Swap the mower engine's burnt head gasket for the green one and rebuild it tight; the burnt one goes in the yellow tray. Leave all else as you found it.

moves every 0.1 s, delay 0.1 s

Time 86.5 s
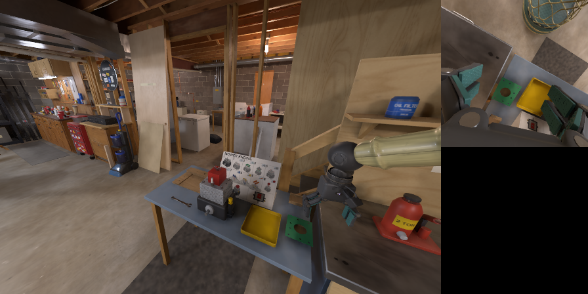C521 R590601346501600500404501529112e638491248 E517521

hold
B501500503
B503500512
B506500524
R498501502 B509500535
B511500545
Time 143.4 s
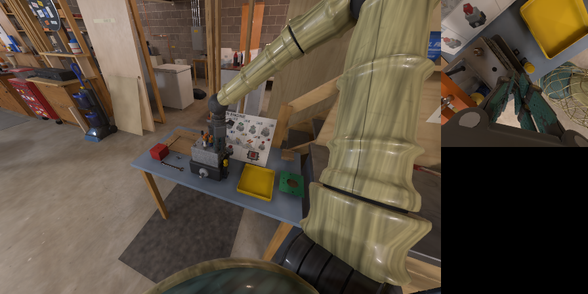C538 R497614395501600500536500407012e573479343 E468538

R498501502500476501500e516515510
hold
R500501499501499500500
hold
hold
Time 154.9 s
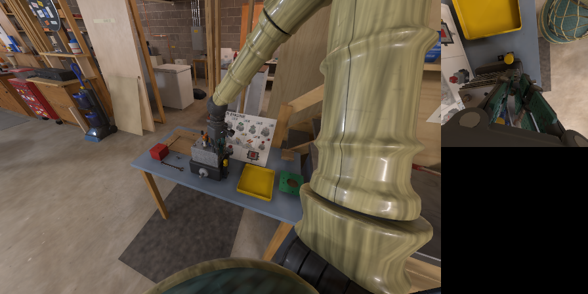C538 R496614391500600501433501426014e550467331 E468538

R503500507500440500500e554529526
R501500507500440500500e550532525
R499500507500442500500
R498501506500449501500
R497501505500459501500
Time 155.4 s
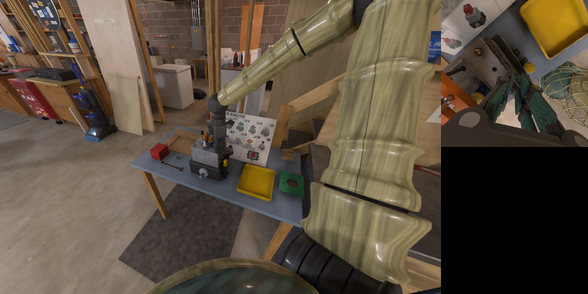C538 R497613395501600500535500406013e577482344 E468538

R498500502500476500500
hold
R500500500501498500500
hold
hold
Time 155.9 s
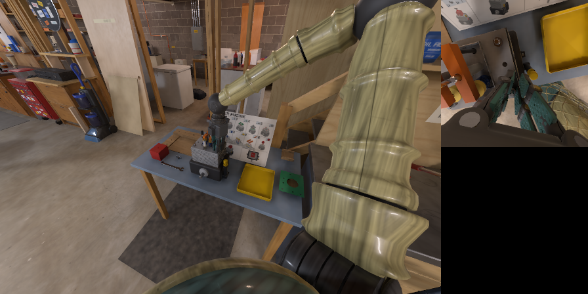C538 R496613397500600501561500421012e583488348 E468538

R501500497500525500510
R502499494500550500509e473474483
R501498492500558499500e465469479
R500498492500559499500e459469478
R499499492500559500500
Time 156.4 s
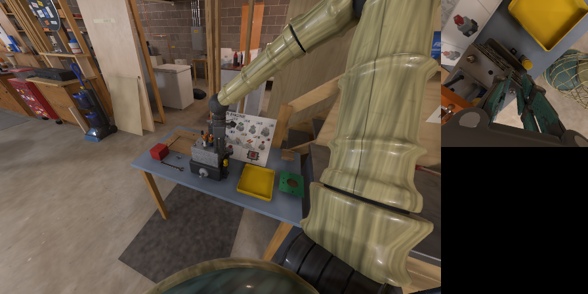C538 R497613394500600501496501400021e574479342 E468538

R497499492500559500500
R494499494500559500500
R493499495500557500500
R494499496500550500500
R495499498500540500488
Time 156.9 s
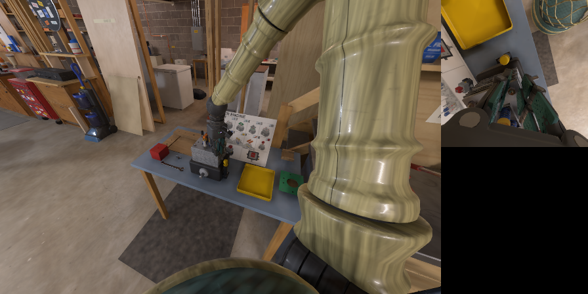C538 R495613391500600501409500459021e546465329 E468538

R497500499500522500500
R500500500500502500500e502501501
R503500500500477500500
R506500501500455500500
R506500503499445500496
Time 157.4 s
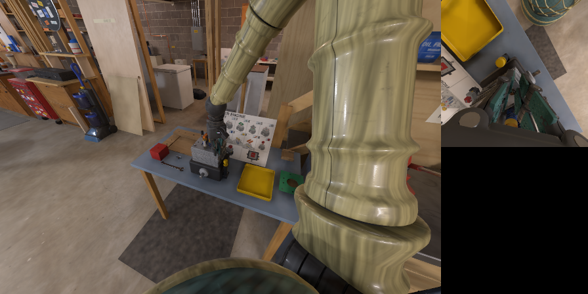C538 R495613391500600501407501463012e540464327 E468538

R505500504499444500500
R504500506500444500500e553523524
R503500506500444500500e551526524
R501499507500444500500e547529523
R500499507500444501500
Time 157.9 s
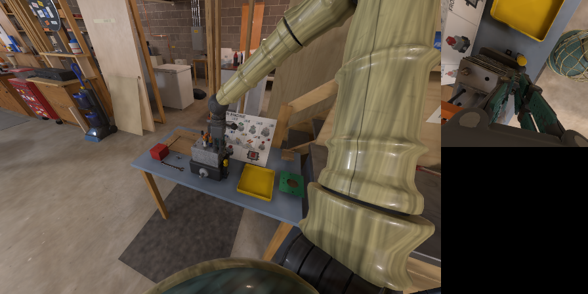C538 R497613394501600500487500401012e567474338 E468538

R498499507500444501500
R497499506500447501500
R497499505500459500500
R497499503501472500500
R498499501501486501500e509509505
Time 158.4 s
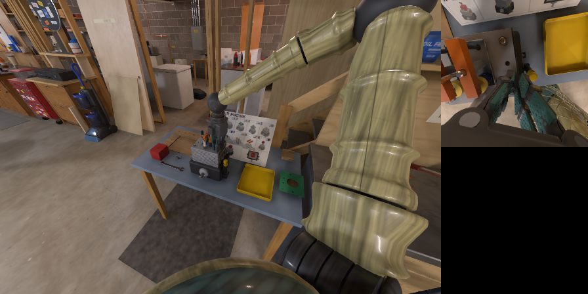C538 R496613397501600500571499430012e584489349 E468538

hold
R500499500
R500499500500500500500
hold
R500497500
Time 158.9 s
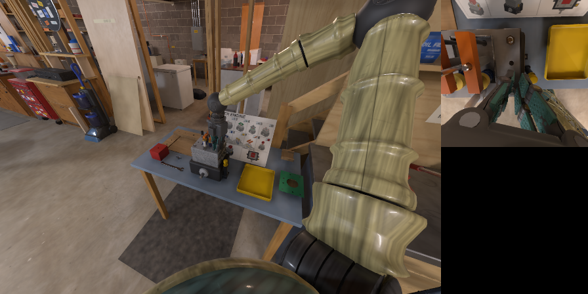C538 R496613397500600500577500436012e587492350 E468538

R500488500
R500476500
R499467500
R499470499
R499484500
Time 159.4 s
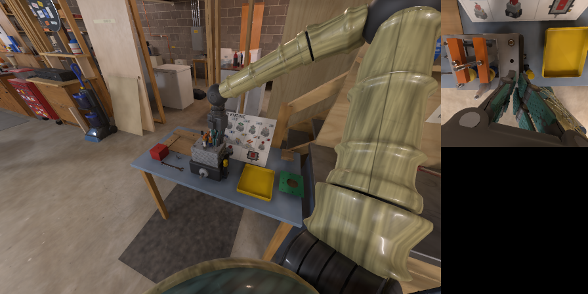C538 R495603398500600501577501436007e589490347 E468538

R499495501
hold
hold
R500503497500519500529
R501507494500539500500
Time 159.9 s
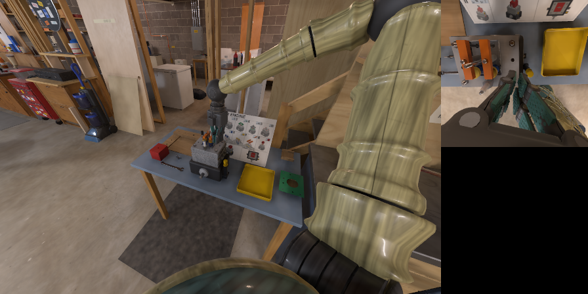C538 R495601397500600501574500433007e589488345 E468538

R502508493500546500500e475476486
R502507493500545500500e473477486
R502508493500545500500e469477485
R502508494500543499500e469480486
R501505497500527499500e480488491
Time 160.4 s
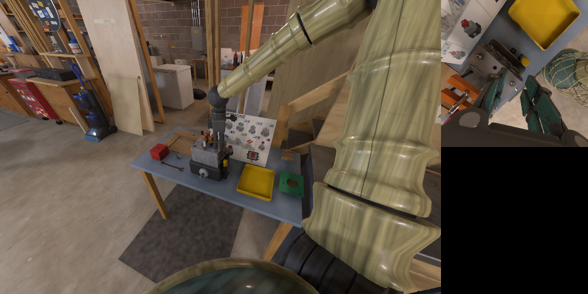C538 R497606394500600500498500400036e575476338 E468538

R500501499
hold
hold
R499509499500500500486
R499517499
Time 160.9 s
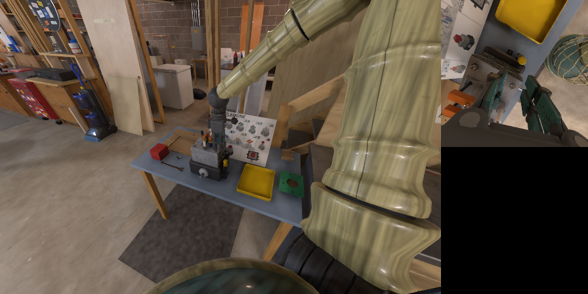C538 R497607394500600500482501402036e570473336 E468538

R500517500
R500512500
hold
R500501499501500500487
hold
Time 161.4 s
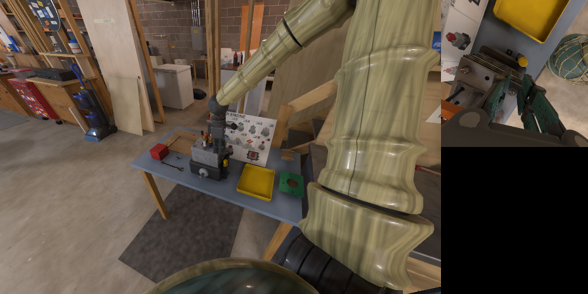C538 R497613393500600500482501402019e567475339 E468538

hold
R500500500500500500496
R500500500500495500496
R500499503500475500500
R499498506499454500500
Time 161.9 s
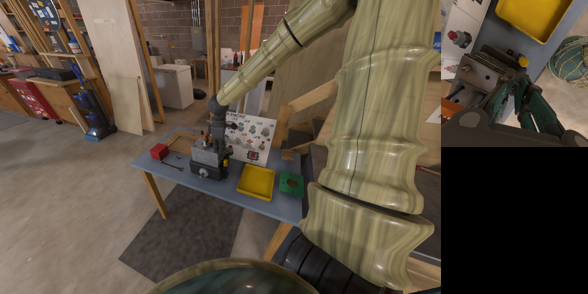C538 R497613394500600501485501401012e568475339 E468538

R498498507499446500500e539531521
R497497506500451501500e534529518
R498498503501471501500e520517510
R499500500501490500500
R499500499
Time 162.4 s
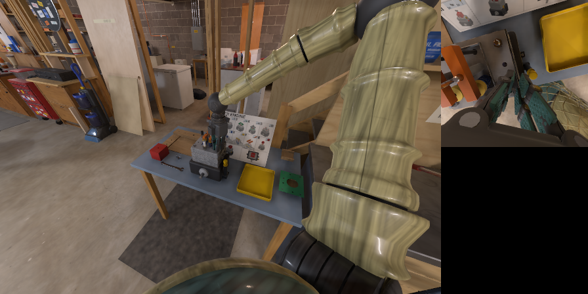C538 R496613397500600501561501421012e583488347 E468538

hold
R500497500
R500488500
R499478500
R499473499
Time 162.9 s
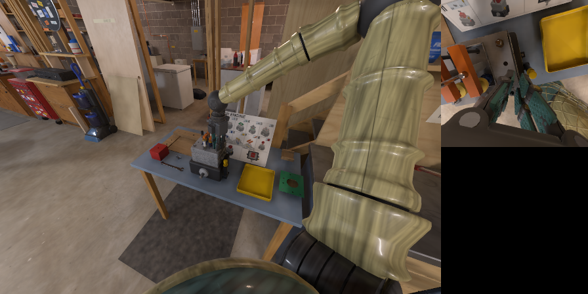C538 R496611396500600501561501421012e584487346 E468538

R499472500
R496471506499502500500
R491469514499505500500e496496497
R482472527500511500500e482496504
R475478540500516500500
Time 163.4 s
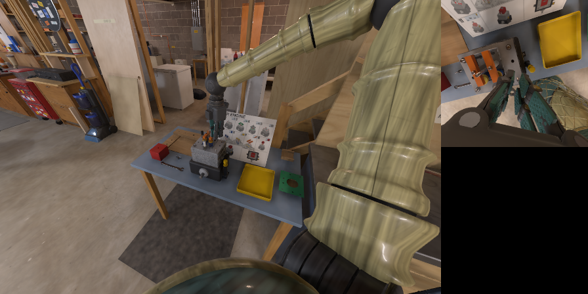C538 R493593401500600501557500417012e585483342 E468538

R469489547500518500500
R468499549501519500500
R470510549501519500500
R471519547501519500500e454518527
R472530544501518500500
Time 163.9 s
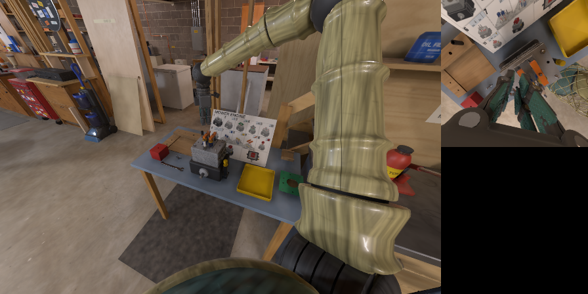C538 R479590424501600499528499404012e562485352 E468538

R475536541502516501500
R476539539502515501500
R476539538501515500500
R476540538501515500500
R476541538502515500500
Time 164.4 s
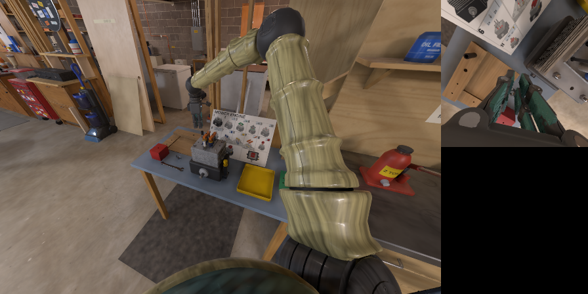C538 R463611449501600499495499400012e537500367 E468538

R477541538502516500500
R478541537502516500500
R480545532501513500500
R484550525501509501500
R490555518502506501500e483547513
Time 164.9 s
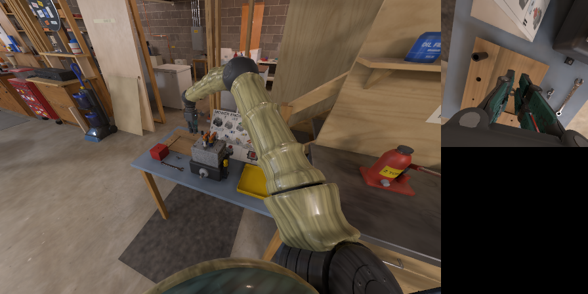C538 R451635468501600499468499405012e516526377 E468538

R495556511502504500500e488543511
R498550505
R499538501501501500500
R501520500
hold
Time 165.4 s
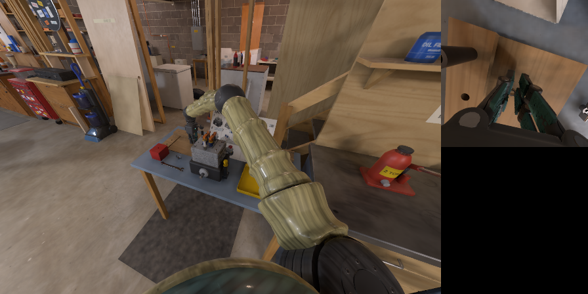C538 R448660472501600500463500407012e508547382 E468538

hold
R500500499
hold
R500502499
R500503499
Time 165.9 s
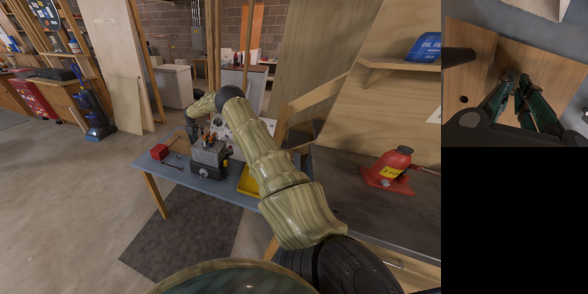C538 R448661472500600501463501407012e508548383 E468538

R500504499
R500505499
R500505499
R500499500
hold
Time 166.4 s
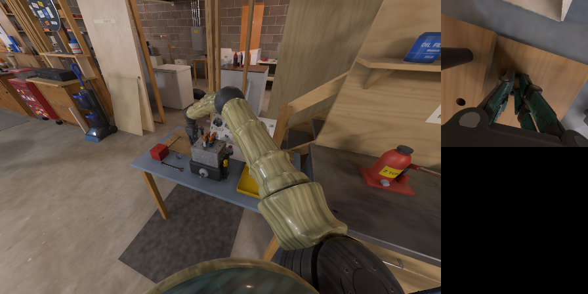C538 R448662473500600501463501407012e508549383 E468538

hold
hold
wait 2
R500500499500500500510
R500500499500500500509
hold
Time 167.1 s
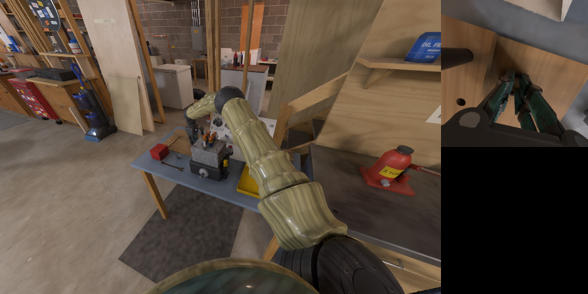C538 R448662472500600501463501407018e508549383 E468538

hold
hold
hold
R500481500
R500461499
R501446496500501500503
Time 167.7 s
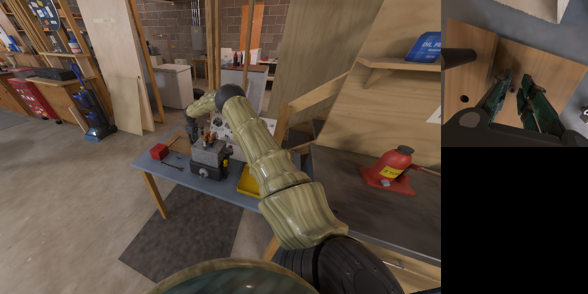C538 R448660472500600500463501407021e509547382 E468538

R503443492500502500500
R507444486500505500500
R512448477499508500500
R516452468499512500500
R519457461500514500500e525444476
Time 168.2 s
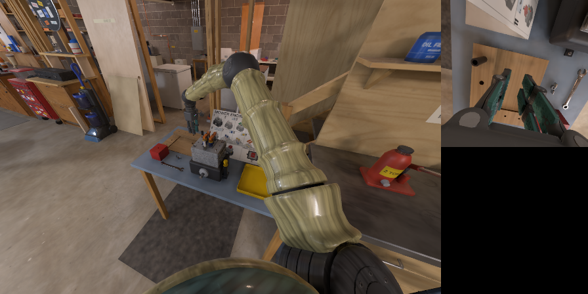C538 R453628464500600501454501411024e515523376 E468538

R520461458500515500500e526446473
R521462458499515500500
R522462458499515500500
R521464458499515499500
R520469460499515499500
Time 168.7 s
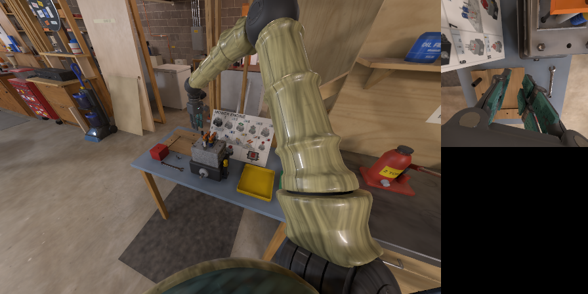C538 R464607442499600502431501427024e529493360 E468538

R517480465499513500500
R510502479499507500500
R503522493
R500532500498501499500
R499530501499501499497
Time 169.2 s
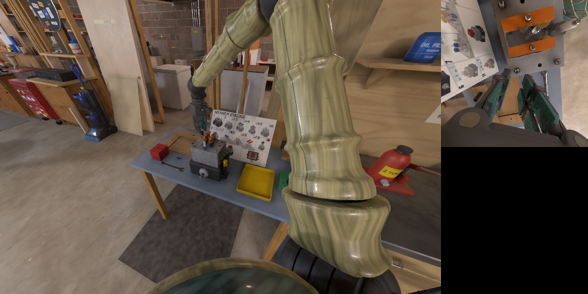C538 R470604430500600502421501438024e533481350 E468538

R500520499500500500500e497510509
R500512498e501506506
Re501502503
hold
R500501500500500500486
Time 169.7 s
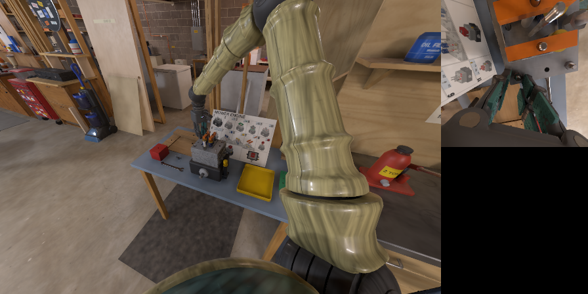C538 R470615430500600500421500439021e531486354 E468538

hold
hold
R500500501500500500496
hold
hold
